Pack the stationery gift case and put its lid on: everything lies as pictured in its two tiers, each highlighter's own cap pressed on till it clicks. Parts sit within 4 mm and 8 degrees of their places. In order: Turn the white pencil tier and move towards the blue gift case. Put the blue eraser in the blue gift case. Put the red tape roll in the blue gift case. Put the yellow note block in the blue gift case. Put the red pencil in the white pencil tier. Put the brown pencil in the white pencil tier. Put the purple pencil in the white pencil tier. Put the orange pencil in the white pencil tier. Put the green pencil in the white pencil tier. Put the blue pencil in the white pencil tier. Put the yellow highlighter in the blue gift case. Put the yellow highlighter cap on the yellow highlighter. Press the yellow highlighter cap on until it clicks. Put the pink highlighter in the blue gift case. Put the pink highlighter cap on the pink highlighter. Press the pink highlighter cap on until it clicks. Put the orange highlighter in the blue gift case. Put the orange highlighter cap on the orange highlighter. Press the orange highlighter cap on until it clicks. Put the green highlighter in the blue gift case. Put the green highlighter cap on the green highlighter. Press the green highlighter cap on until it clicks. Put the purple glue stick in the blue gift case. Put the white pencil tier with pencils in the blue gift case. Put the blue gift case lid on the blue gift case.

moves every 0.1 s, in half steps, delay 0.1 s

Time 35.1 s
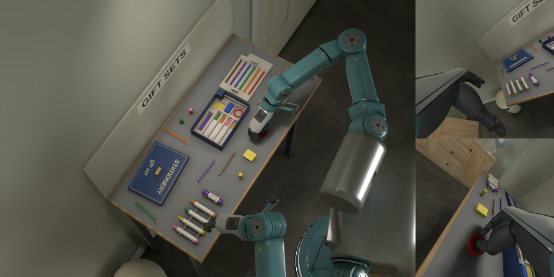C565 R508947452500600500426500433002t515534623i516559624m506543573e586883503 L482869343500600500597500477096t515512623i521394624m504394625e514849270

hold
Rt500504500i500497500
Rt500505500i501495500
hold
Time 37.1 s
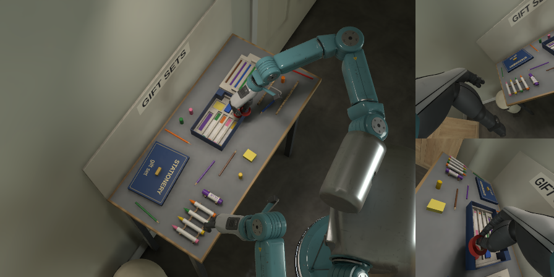C565 R491931470500600499406500466000t515539624i517555625m506544564e581878502 L482869343500600500597500477096t515512623i521394624m504394625e514849270

R480504520503514501500
R492502510501506502500
R498502504
hold
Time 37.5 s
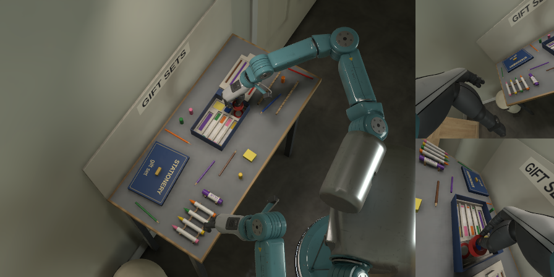C565 R485932475501600500402500478000t515539624i517555625m506545563e578878501 L482869343500600500597500477096t515512623i521394624m504394625e514849270

hold
hold
R502514499501500502500
R502528496501500504500
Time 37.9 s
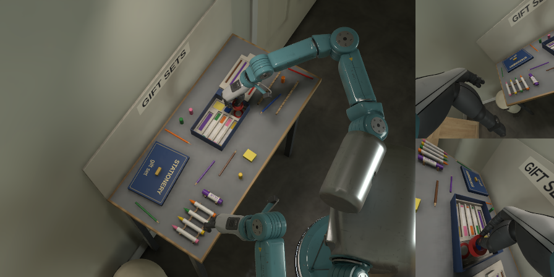C565 R485933475500600500402500478000t515539624i517555625m506545562e578878501 L482869343500600500597500477096t515512623i521394624m504394625e514849270

R502536496
R503536498499500503500
R503532498501500504500
R502528496
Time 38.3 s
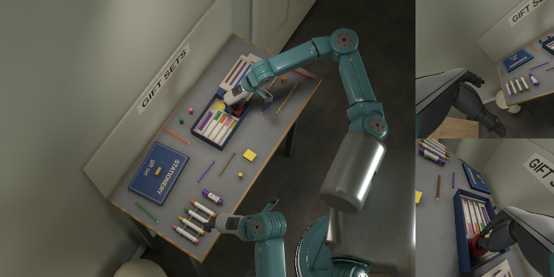C565 R486940475498600500402498478000t515539624i517555625m506545562e578880502 L482869343500600500597500477096t515512623i521394624m504394625e514849270

R501524497e494500499
R500520500
R498512501
R501510502
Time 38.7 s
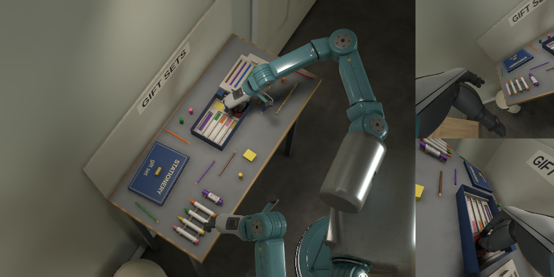C565 R486944475497600500402497478000t515539624i517555625m506545562e578881502 L482869343500600500597500477096t515512623i521394624m504394625e514849270

hold
hold
Rt502506498i501494498
Rt500499500i500499500
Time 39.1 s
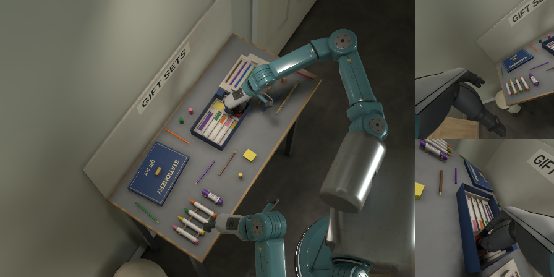C565 R486945475496600500402496478000t515539624i517555625m506545562e578881502 L482869343500600500597500477096t515512623i521394624m504394625e514849270

Ri500501500
Rt500499500i500502500
Rt500499500i500503500
Rt500498500i499504500
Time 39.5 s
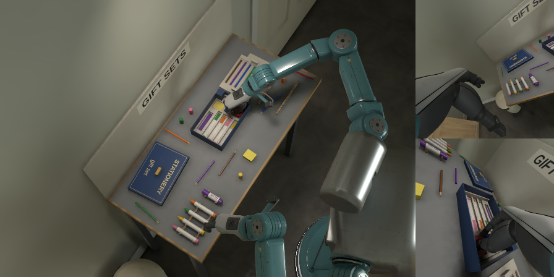C565 R486945475496600500402496478000t515536624i517556625m506545562e578881502 L482869343500600500597500477096t515512623i521394624m504394625e514849270

Ri499504500
Rt500498499i499505500
Rt500499500i499505501
hold
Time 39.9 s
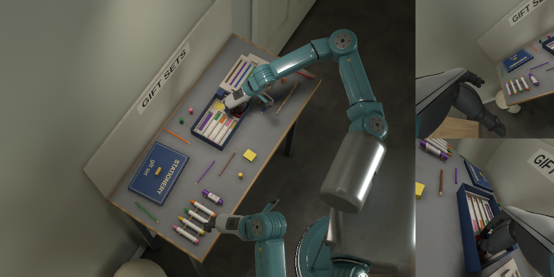C565 R486945475496600500402497478003t515534624i516559624m506545562e578881502 L482869343500600500597500477096t515512623i521394624m504394625e514849270

R497494499
R499484498
R500468500m500500502
R500456500t500499500i500499500m500499507
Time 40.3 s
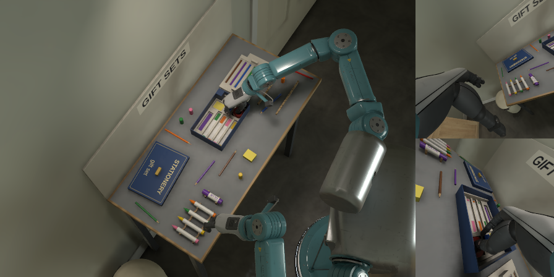C565 R486943474497600500402497478004t515534624i516561625m506545562e578881502 L482869343500600500597500477096t515512623i521394624m504394625e514849270

R500452500m500499505
R500458500i500499500m500498505
R500472500m500500505
R500486500m500500505
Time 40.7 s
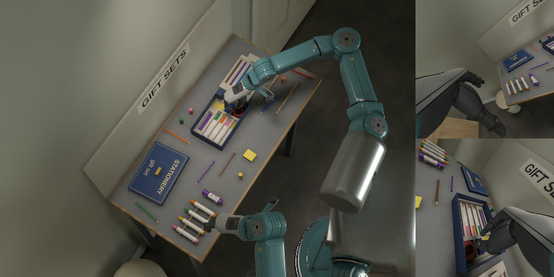C565 R486933475496600500402497478004t515533624i516561625m506543568e579879502 L482869343500600500597500477096t515512623i521394624m504394625e514849270

Rm500501504
hold
Rm500500502
R501500497t500497500i499503500
R504494488500494500500t500491500i499509500
R510490472500486500500t500486500i499514500
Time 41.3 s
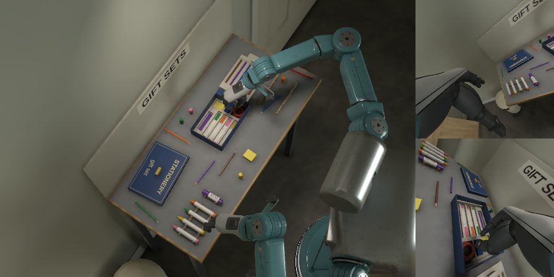C565 R486932474496600500402497478005t515532624i515561625m506543574e580879502 L482869343500600500597500477096t515512623i521394624m504394625e514849270

R518496447499476498500t500487500i500513500
R523506427499468498500e492494498
R529518406501458497500e483492497
R535526393501452497500e475494495
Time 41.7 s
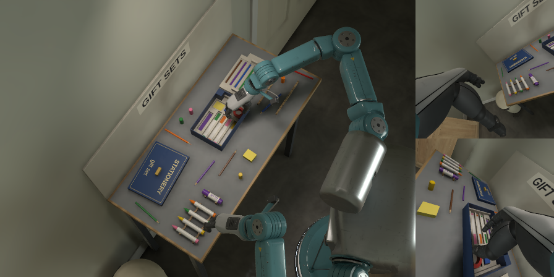C565 R489932464497600499407497463026t515519624i515576625m506543574e579878502 L482869343500600500597500477096t515512623i521394624m504394625e514849270

R537530386501448497500e463496491
R537530389501450497500e456494488
R530528408499458498500
R523522430499468498500
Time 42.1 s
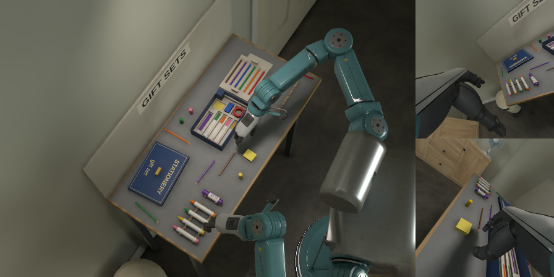C565 R498938439499600500429500430028t515517624i515576625m506543574e569877499 L482869343500600500597500477096t515512623i521394624m504394625e514849270

R514514457499480498500
R507508478500490500500
R503502491
hold
